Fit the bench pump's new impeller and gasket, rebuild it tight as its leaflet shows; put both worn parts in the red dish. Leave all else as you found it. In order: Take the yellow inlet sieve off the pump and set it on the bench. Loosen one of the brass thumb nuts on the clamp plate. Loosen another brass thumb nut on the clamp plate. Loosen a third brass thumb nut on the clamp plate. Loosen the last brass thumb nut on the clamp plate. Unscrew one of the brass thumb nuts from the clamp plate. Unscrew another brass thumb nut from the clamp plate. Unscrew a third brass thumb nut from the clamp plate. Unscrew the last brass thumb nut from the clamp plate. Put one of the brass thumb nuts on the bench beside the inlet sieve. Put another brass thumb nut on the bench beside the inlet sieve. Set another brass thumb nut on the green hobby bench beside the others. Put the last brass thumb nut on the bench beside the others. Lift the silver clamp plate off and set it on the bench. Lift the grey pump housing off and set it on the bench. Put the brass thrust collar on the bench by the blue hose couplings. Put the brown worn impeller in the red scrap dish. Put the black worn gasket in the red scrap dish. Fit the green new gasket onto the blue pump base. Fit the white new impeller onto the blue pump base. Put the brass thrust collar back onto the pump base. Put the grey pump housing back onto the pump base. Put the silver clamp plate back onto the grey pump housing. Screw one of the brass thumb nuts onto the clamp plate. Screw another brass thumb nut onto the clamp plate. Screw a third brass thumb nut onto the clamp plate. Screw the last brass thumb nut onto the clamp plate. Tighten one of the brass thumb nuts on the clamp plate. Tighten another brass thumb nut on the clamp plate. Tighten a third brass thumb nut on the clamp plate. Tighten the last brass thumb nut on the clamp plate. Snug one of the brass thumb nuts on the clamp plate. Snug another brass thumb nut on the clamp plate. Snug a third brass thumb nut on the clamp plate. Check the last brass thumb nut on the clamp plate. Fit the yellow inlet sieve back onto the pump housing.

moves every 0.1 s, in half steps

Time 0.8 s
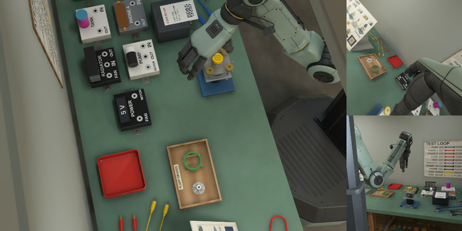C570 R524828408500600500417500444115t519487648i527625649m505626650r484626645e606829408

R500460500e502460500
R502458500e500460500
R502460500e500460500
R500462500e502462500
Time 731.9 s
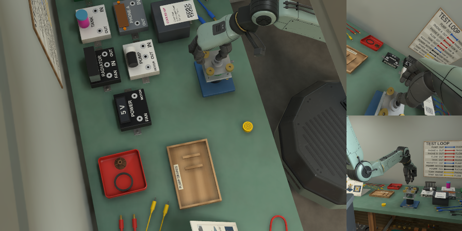C570 R526851424500600501400500492031t519531649i531581650m508581650r486548579e640809418

R494500522500442500500
R496502522498442498500
R496502524498438498500
R496504524500436500500
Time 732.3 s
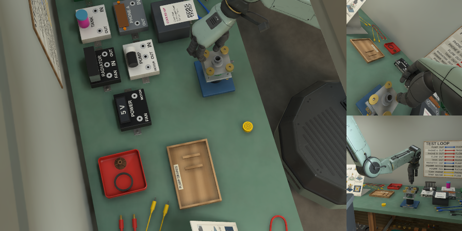C570 R525851429500600501415500448031t519531649i531581650m508581650r486548579e630804425

R496508524500434500500
R496512522498434498500
R497512516498440498500
R497514512500448500500
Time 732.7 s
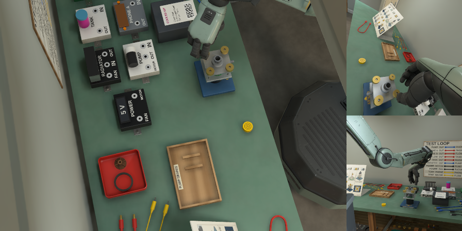C570 R524854433500600500450500413031t519531649i531581650m508581650r486548579e616794434

R499518508500466500500
R500520502500484500500
R502512500500494500500
hold
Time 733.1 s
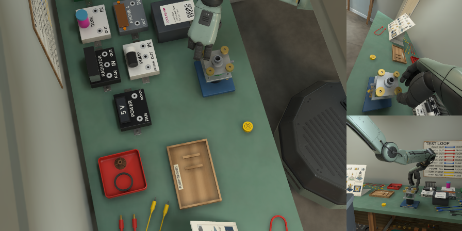C570 R524858434500600500466500406031t519531649i531581650m508581650r486548579e610789436

R500500500
hold
hold
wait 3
R500516500
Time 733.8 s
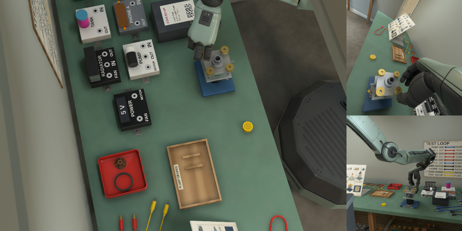C570 R524858434500600500465500406031t519531649i531581650m508581650r486548579e610789436

R498532500
R498532500502498498500
R500522500
R502512500500500500500
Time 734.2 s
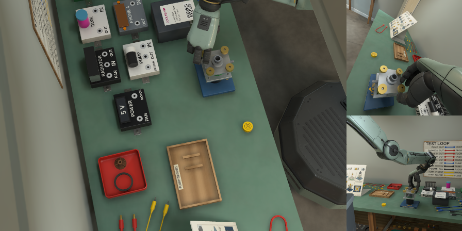C570 R524864434501600501466501406031t519531649i531581650m508581650r486548579e608787436

hold
hold
hold
Rt500503500i500497500m500498500
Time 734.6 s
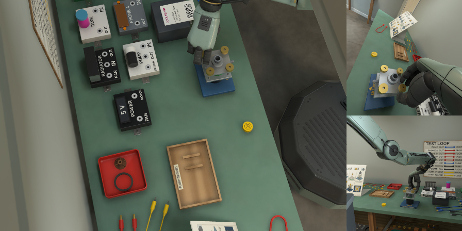C570 R524864434500600500466500406031t519531649i531581650m508581650r486548579e608787437

Rt500506500i500493500m500494500
Rt500506500
Rt500506500i500493500m500494500
Rt500505500i500498500m500494500
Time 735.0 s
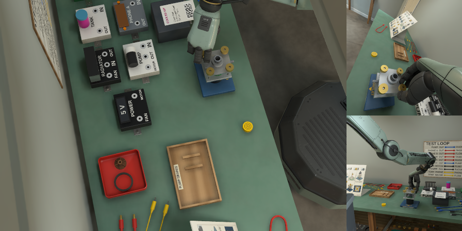C570 R524864434500600500466500406018t519537649i531574651m508574650r486548579e608787437

Rt500501499i500499499m500494499
Rt501507498i499494498m500497498
Rt502519494i498487496m500492496r500500497
Rt503527490i498484495m499489494
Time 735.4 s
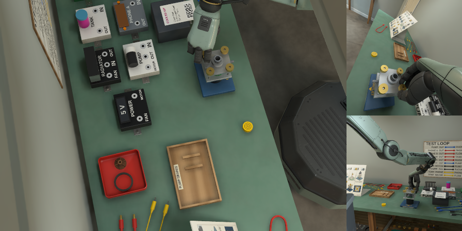C570 R524864434500600500466500406015t519539649i531572650m508572650r486549578e608787437

R500500500t503526491r500500496
Rr500500497
Ri497487496r500500497
Rr500500497
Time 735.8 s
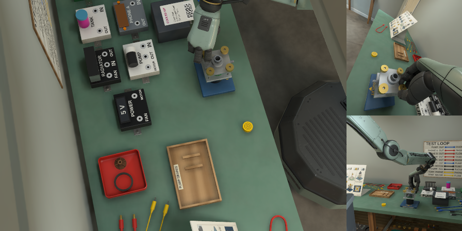C570 R524865434500600500466500406013t519540648i532571650m507572649r486549574e608787437

Rr500501497
R500500500500504500500
R498500500500516500500r500501497
R498500500500530502500
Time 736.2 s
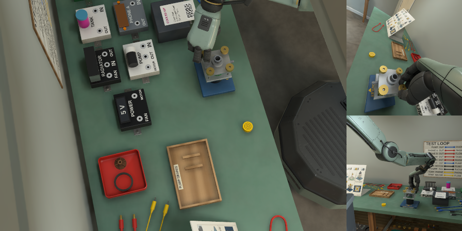C570 R524864434501600500458500409013t519540648i532571650m507572649r486550570e610789436

R500500500502542502500t504527490i497487495m500489495r500501497
R498500500502548500500t504530488i497485494m500487494
R498500500500548500500t504533486i496483493m500486493r500501498
R498500500500548502500t505534485i496482493m500485493r500501499
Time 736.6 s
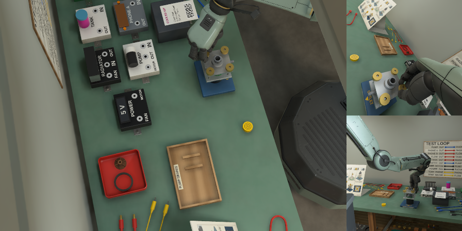C570 R524865434501600500429500430012t519540648i531571650m508572649r486551568e621798432

R500500500502544502500
R498500500502536502500
R498500500502520500500t504531488i497483494m499486494
R498500500500506500500t503526490i497486495m499489495
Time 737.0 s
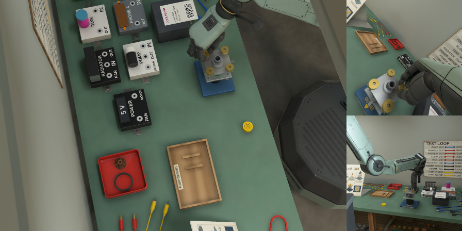C570 R524864434500600500415500447013t519540648i532571650m509572649r486551567e629803428

R498500500t503525491i497487495
Rt504528490i496486495m499488495
R498500500502502500500t505533486i496483493m499486493
R498500500502516500500t505535485i496482493m499485493
